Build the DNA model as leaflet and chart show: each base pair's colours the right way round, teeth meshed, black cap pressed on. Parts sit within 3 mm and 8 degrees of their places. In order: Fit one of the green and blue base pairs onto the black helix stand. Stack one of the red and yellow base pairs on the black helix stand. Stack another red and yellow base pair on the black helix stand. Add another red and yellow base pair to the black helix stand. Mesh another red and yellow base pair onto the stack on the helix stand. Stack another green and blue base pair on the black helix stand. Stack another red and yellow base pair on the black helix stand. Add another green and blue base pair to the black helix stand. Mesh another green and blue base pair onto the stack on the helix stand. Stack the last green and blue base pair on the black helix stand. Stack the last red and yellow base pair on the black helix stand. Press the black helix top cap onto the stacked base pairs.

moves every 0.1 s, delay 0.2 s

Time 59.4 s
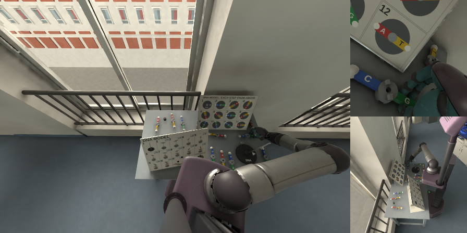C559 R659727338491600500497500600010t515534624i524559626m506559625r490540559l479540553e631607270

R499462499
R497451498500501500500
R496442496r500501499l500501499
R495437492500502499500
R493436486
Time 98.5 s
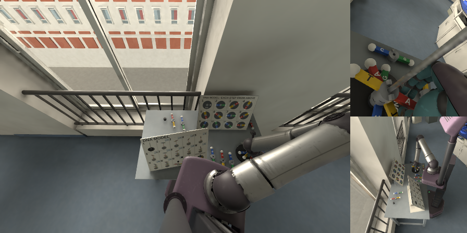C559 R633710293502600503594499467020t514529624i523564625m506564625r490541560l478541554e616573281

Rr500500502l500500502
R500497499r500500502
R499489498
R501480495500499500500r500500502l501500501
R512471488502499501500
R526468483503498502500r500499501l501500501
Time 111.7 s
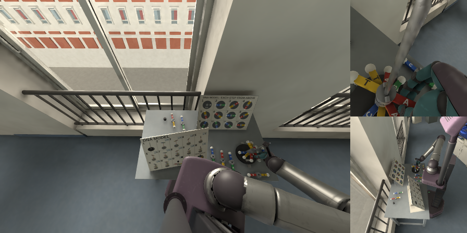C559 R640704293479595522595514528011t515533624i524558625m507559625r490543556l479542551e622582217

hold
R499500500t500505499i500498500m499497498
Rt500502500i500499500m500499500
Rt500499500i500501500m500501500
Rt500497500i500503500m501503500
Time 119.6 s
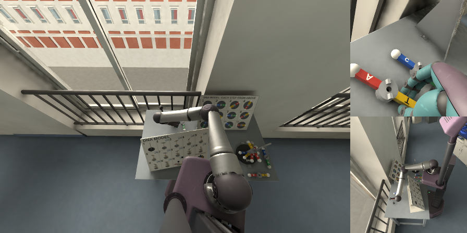C559 R499727364498600508598500520013t515533625i524560625m507560625r490540566l479539560e548633332

Rt500503499i499499500m499499500
Rt501508498i499497499m499499499r500501499l500500499
Rt501513496i499495498m499498498r500500497l500500497
Rm500496498l501500497
Rt501512497i499494498m500494498r500500497
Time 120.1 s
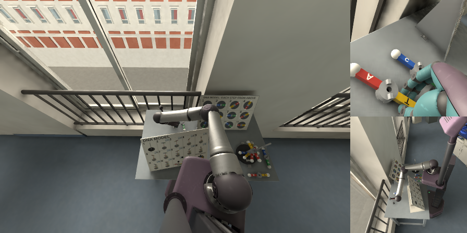C559 R499727364498600508598500520010t515534624i524559626m506560625r490540565l479539559e548633332

Rt501511497r500500497l501501497
hold
Rr500500497
Rm500495497r500500497l500500498
hold
R501494499r499501497l500500498
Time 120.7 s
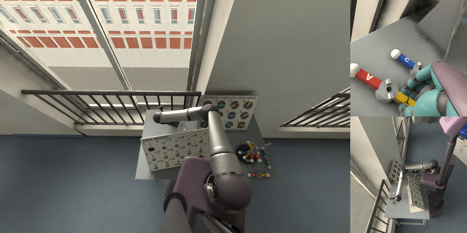C559 R499727364498600508598500520010t515535624i524559626m506559626r491540560l479540554e548633332

R501483499
R504469499500498499500
R511455500501495496500r500501499l500501499e513473504
R520445501502492493500e521466503
R528440501502489491500
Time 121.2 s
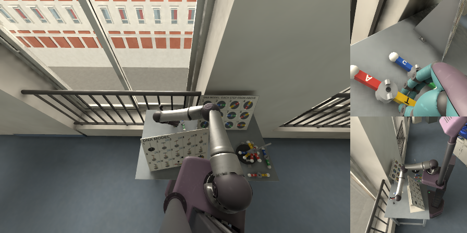C559 R500720364499600509598499521010t515535624i524559626m507559625r490541557l479540552e550628333

R534440502503488491500r500501499l500501499
R538441502503487491500e521436497
R541443502503487491500e519423491
R544444502503488491500e520426486
R546445501503489491500
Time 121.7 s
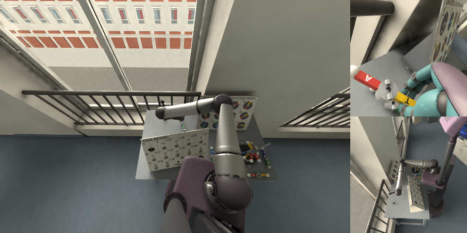C559 R512697365509599513592487537010t515535624i524559626m507559625r490542556l478542551e561605332

R548447502504489491500
R549449502504489492500
R551450502504489492500
R552452502505489493500e539455462
R555454503505490493500e540458457
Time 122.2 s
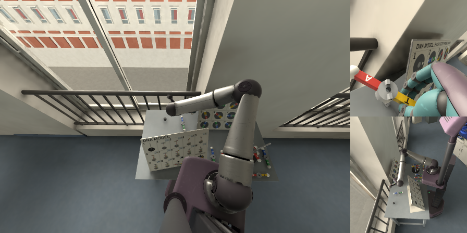C559 R533673367518596521582473551010t515535624i524559626m507559625r490542556l478542551e574580322

R557458503505490494500e539461453
R560462504504490494500e536463449
R563469504504491494500e534467448
R565474504504492495500e531473447
R567479503504493496500e529478448
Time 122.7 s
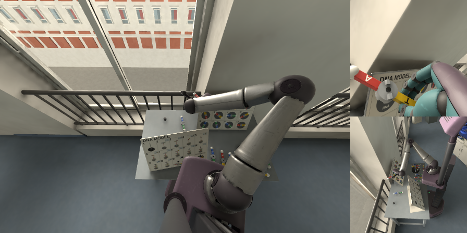C559 R557655370523592530570462560010t515535624i524559625m507559625r490542556l478542551e591562302

R569484501504493496500e527483449
R570487498504494496500e524487450
R571490495504494497500e522490451
R570492490503495497500e520493451
R569493484503495497500e519495450
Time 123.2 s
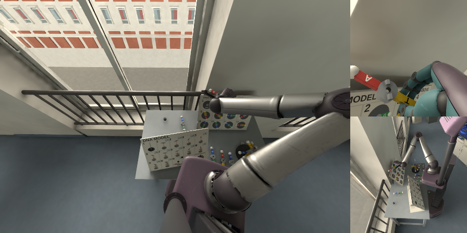C559 R586647371526589537561455565010t515535624i524559625m507559625r490542556l478542551e602555280

R567495478502496498500e517497449
R565495472502497498500e514498448
R562496466e512500447
R559497460501499499500
R555497455500499500500
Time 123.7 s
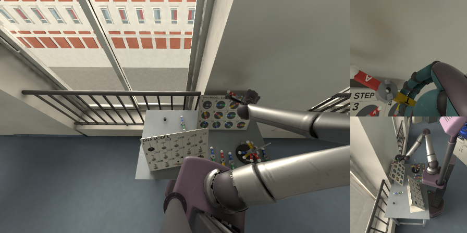C559 R615645364526587542555451567010t515535624i524559625m507559625r490542556l478542551e608553258

R550498450498499501500
R542498444495499503500
R534498439492500506500
R526498436489500508500
R520498434487499510500
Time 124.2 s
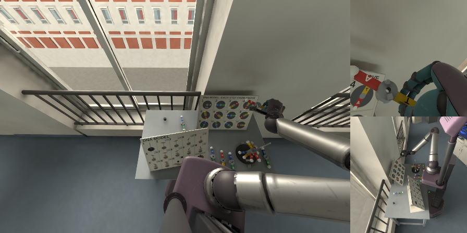C559 R637644344524589540555454570010t515535624i524559625m507559625r490542556l478542551e605551235

R515499432485499511500
R511500431483499512500
R507500435483499512500
R504500443484499512500e466479506
R502500453486499510500e474484510
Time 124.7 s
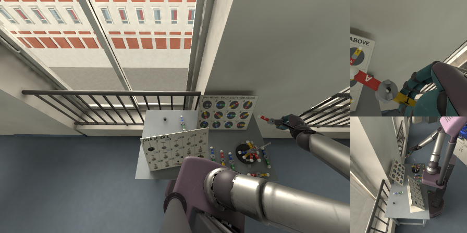C559 R644644315510597520559478577010t515535624i524559625m507559625r490542556l478542551e589541225

R502499465489500508500
R501500476493500505500
R501500487496500503500
hold
hold
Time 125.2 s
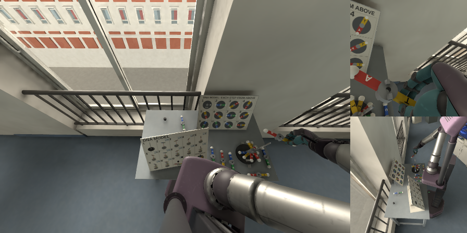C559 R645645297497600504560499580010t515535624i524559625m507559625r490542556l478542551e581537227

R499499500
hold
R499501500
R497512500
R495523499501501501500
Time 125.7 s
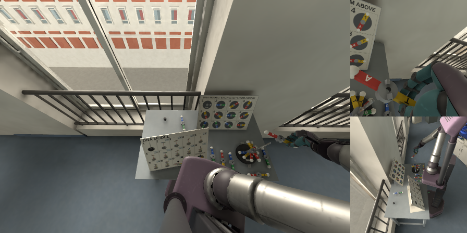C559 R645645296497600503560500580010t515535624i524559625m507559625r490542556l478542551e581537228

R495529499
R497529499
R499525500
R499519500
R499515500
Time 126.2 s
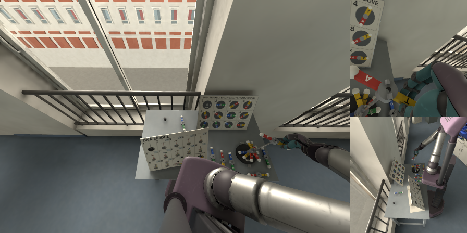C559 R644656296496600504561500579010t515535624i524559625m507559625r490542556l478542551e589541226

R499512499
R499512499
R499511500
R499508500
hold
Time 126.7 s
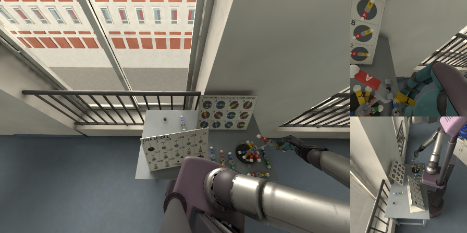C559 R644662296496600504561500579010t515535624i524559625m507559625r490542556l478542551e594544226

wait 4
R499500500
R498500501
hold
hold
hold
R498506500
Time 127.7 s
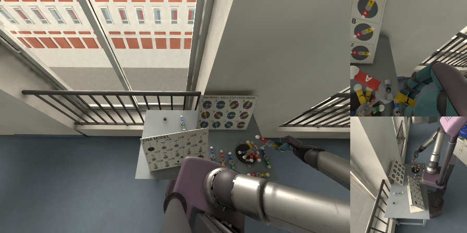C559 R644663296496600504561500579009t515535624i524559625m507559625r490542556l478542551e595545226

R498514500
R499525500
R499533500
R499540500
R498543500
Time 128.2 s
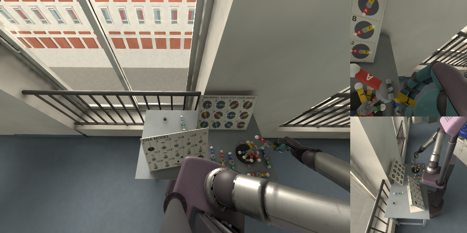C559 R644668296495600504561500579009t515535624i524559625m507559625r490542556l478542551e601549225

R498545500500501500500
R498545500
R498542500
R498538500
R499531500
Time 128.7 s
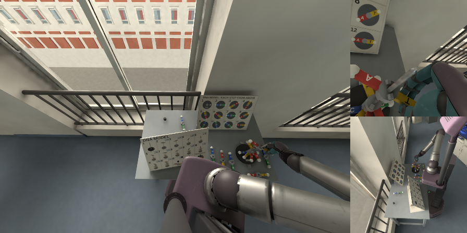C559 R643687296495600504562500579009t514535624i524559625m507559625r490542556l478542551e614564225

R499525500
R499517500
R499510500
hold
hold
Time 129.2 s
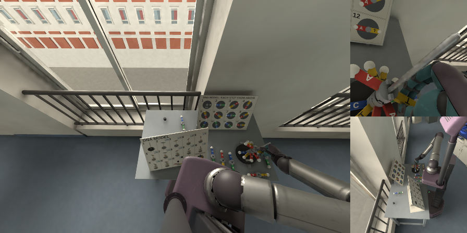C559 R643699296495600504562500579010t515535624i524559625m507559625r490542556l478542551e621574224

R498500500
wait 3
Rt501508498i499495499m499496499r500501500
Rt500503499i500498499m500499499
Rt500499500i500501500m500501500r500499500
Rt500497500i500503500m501503500r500499500
Rt500495500i500505500m500505500
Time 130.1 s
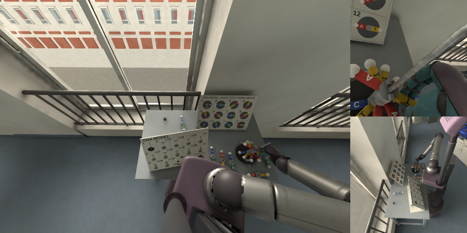C559 R643700296495600504562500579011t514534625i524560625m507560625r490543556l478542551e621574224

hold
Rm500502500r500499502l500499502
Rt501499500r500499503l501498505
Rr500499508l500499504
Rm499500500l500499503
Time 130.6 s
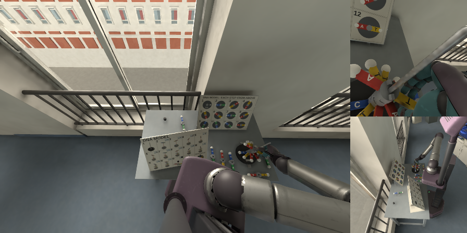C559 R643700296495600504562500579021t514529625i524564625m507565625r490541558l478540552e621574224

Rl500500502
hold
R500497499r500500502l500500502
R501489499
R503480497500501500500l500500502
R512473490501506501500
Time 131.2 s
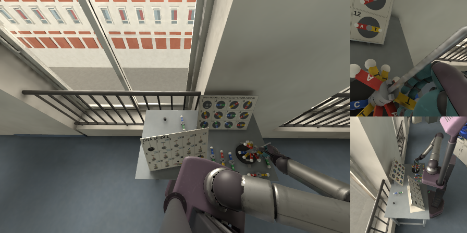C559 R643699296495600504562500579021t515529625i524564625m506565625r490540565l478540557e620573224

R523472482502511502500l501499502
R532480476503517503500
R535491474504520503500
R533505477504523503500
R530517481504523503500
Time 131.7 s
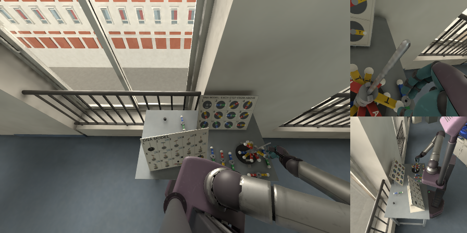C559 R652690290494600507572500569021t515529625i524565625m506565625r490540566l479539559e615566221

R526526486504523503500e515525497
R522531489504523502500
R520534491504523502500
R518535493504524501500
R515536497504523501500
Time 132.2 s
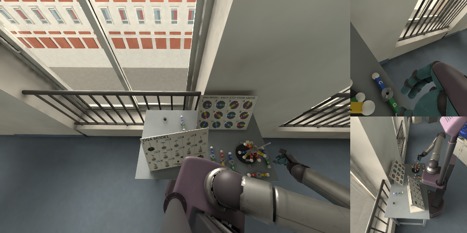C559 R664699284493598516591500541021t515529625i524565625m506565625r490540566l479539559e620576219

R511535501504523501500
R506532505504521500500
R502527507503518500500e512534504
R499521507503514500500e509528503
R497515506502510500500e506520502
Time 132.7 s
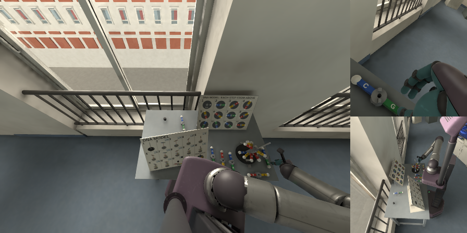C559 R670713284498597524600500509021t515529625i524565625m506565625r490540566l479539559e627592221

R497508504501506499500
R498504502
hold
hold
hold
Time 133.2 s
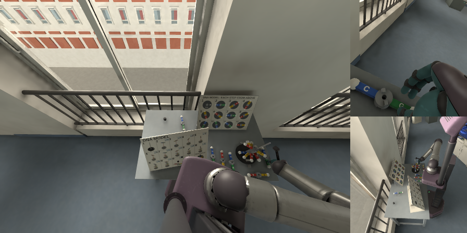C559 R670719286501597526600500497021t515529625i524565625m506565625r490540566l479539559e629597222

R499510500
R499520500
R499524500
R499519500
R499511499
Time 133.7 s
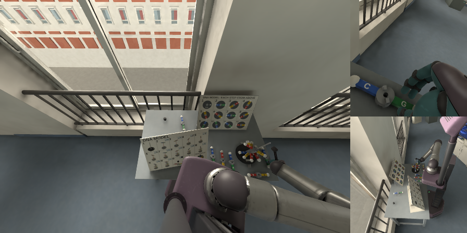C559 R670724286501597526600500498021t515529625i524565625m506565625r490540566l479539559e630602222

R499505499
hold
Rt500506500i500495500m500495500
hold
Ri500494500
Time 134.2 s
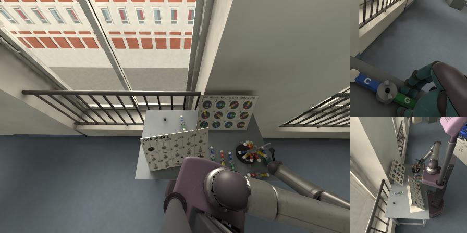C559 R670727286501597526600500497019t515530625i524564626m506564625r490540566l479539559e630605222

Rt500505500i500494500m500495500
Rt500502499i500498499m500499499
Rt501507498i499497499m500498499r500500499l500501499
Rt501512496i499496498m500497498r500500497l500500497
Rt501512496m500496498l501500497
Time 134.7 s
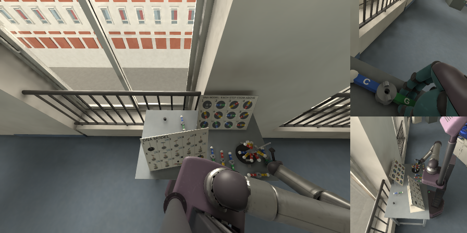C559 R670727286501597526600500497011t515533625i524559626m506560625r490540566l479539559e630605222

Ri499494498m500495498r500500497l501500497
Rr500500497l501501497
hold
Rr499500497l500500498
Rr499500497l500500498
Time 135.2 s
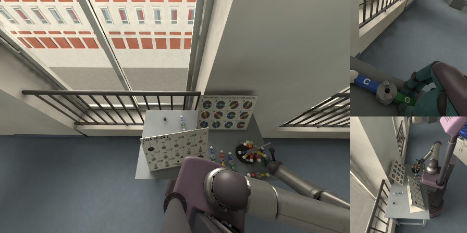C559 R670727286501597526600500497010t515535624i524559626m506560625r491540561l479540554e630605222

hold
Rr500501497l500501498
R499494500
R499484500
R501469501500497500500e495470499
R505454504500492500500r500501499l500501499e491455500
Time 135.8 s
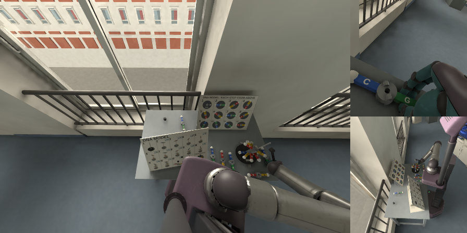C559 R669726286501597526600500497010t515535624i524559626m506560625r490541557l479541552e630603222

R506444507500486500500e487447503
R505441511500481500500e483442504
R501443514500478500500r499502499e481446506
R498446516499476500500e481452506
R494450517499475500500e481459504
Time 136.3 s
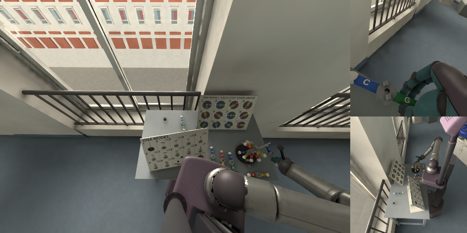C559 R672706288497597525599500514010t515535624i524559626m506560625r490542556l478542551e624582223

R491453516500475500500e481464502
R489456515500476500500
R487458514500476500500
R486459513500476500500
R484459513500475500500e483480497
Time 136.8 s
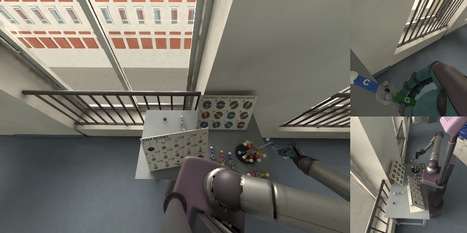C559 R669686295488597522587500548010t515535624i524559626m506560625r489543556l478542551e616567225

R484460512500475500500e484481498
R483460513500475500500e486483499
R483461512500475500500
R483463510500476500500
R481464509500476500500
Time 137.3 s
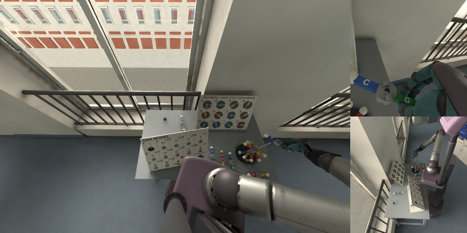C559 R663670300482597516567500574010t515535624i524559626m506560625r489543556l478542551e611560224

R480465508500476500500
R479467505500475500500
R478470502500475500500
R478473500500477500500
R479477500500480500500
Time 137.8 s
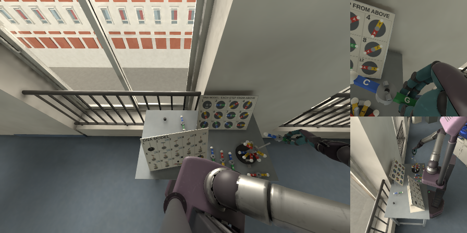C559 R654654304478597508533500595010t515535624i524559626m506560625r489543556l478542551e606555222

R483481500500484500500
R486486499500487500500
R490491499500491500500
hold
Rt502510497m499494498
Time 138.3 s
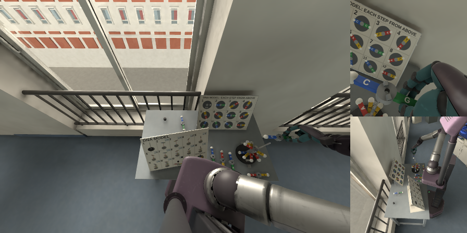C559 R647646303477597501507500600010t515535624i524559626m506560625r489543556l478542551e604554222

hold
hold
hold
hold
hold
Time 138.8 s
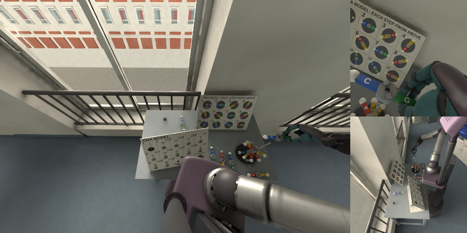C559 R646645303477597501504500600009t516535624i524559626m506559625r489543556l478542551e604554222

hold
R498511497501498500500
R498522494502496499500
R498529493502496499500
R499529496
R499524498
R498519500
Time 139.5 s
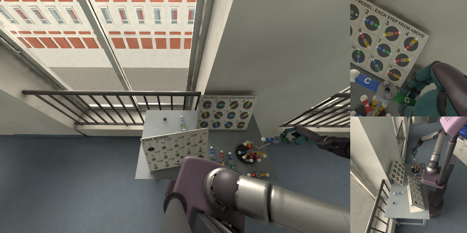C559 R646652302478597502500498600009t516535624i524559626m506559625r489543556l478542551e608559219

R499514500
R499512500
R499512500
R499511500t500510497i499493497m500496498
R498508500
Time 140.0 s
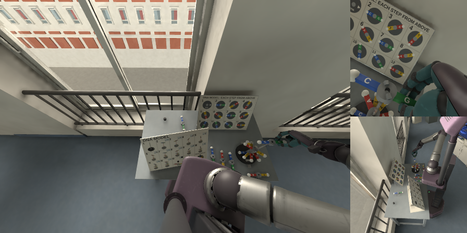C559 R646660302478598502500498600009t516535624i524559626m506559625r489543556l478542551e611562219

hold
hold
hold
R499507499
R499516499500501500500
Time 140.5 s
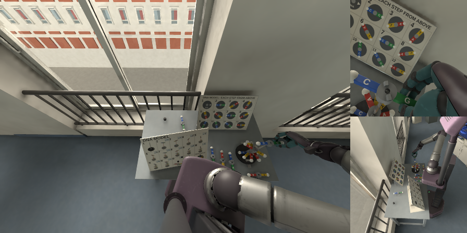C559 R646663302478598502500498600009t515534624i524559625m506559625r489543556l478542551e612564219

R499527499
R499536499500501500500
R499543499500502499500
R499547499
R498546499500502499500
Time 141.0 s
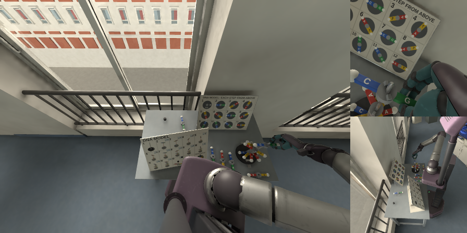C559 R646675302478598502502498600010t515534624i524559625m506559625r489543556l478542551e617571219

R498542499
R499534499500502500500
R499527499
R499518500
R499511500
